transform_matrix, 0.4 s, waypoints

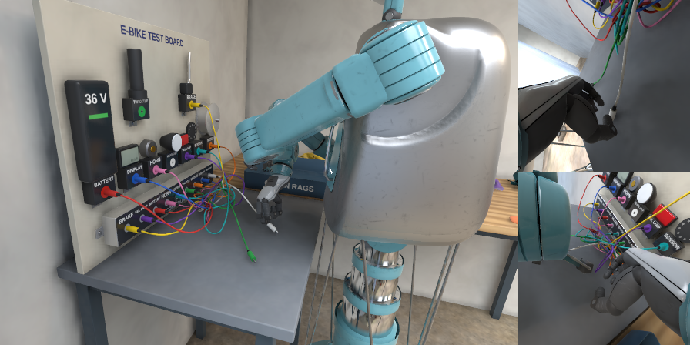R 382 -191 129, -22 9 -97, 78 61 -12, 12, tips 17 28 106, 17 66 108, 6 44 74. L 294 -24 28, -22 8 -97, -31 -95 -1, 13, tips 18 -28 106, 18 -66 108, 6 -44 74. Base. Camera 119 744 429, 27 -92 -30, -96 -29 4
right matrix: -0.584 0.781 -0.224 0.382 0.784 0.613 0.093 -0.191 0.210 -0.121 -0.970 0.129; gripper: 0.012; thumb: 0.017 0.028 0.106; index: 0.017 0.066 0.108; middle: 0.006 0.044 0.074
left matrix: 0.925 -0.313 -0.215 0.294 -0.303 -0.950 0.076 -0.024 -0.228 -0.005 -0.974 0.028; gripper: 0.013; thumb: 0.018 -0.028 0.106; index: 0.018 -0.066 0.108; middle: 0.006 -0.044 0.074
base: 0.000 0.000 0.000

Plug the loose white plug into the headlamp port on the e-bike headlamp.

right matrix: -0.584 0.781 -0.223 0.383 0.784 0.613 0.093 -0.192 0.209 -0.121 -0.970 0.129; gripper: 0.013
left matrix: 0.922 -0.320 -0.218 0.297 -0.311 -0.948 0.076 -0.025 -0.231 -0.002 -0.973 0.008; index: 0.018 -0.067 0.108; middle: 0.006 -0.044 0.075
